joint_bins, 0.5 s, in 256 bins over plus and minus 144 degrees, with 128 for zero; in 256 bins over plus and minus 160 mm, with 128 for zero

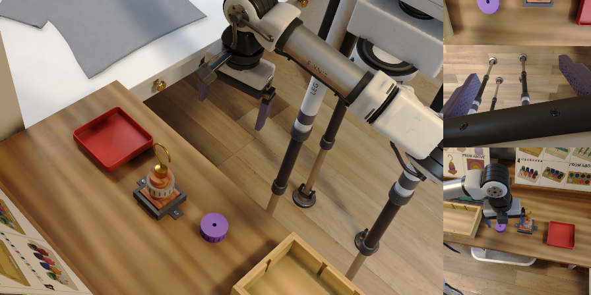R joints -43 117 59 116 51 103 87, 545 -153 1082, 1 1 -100, 13 -99 -1, 110. Torso joints 545. Base. Camera 1128 185 1784, -55 -32 -77, -62 78 12

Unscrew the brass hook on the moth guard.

132 128 131 124 130 128 112 209 128 128 128 128
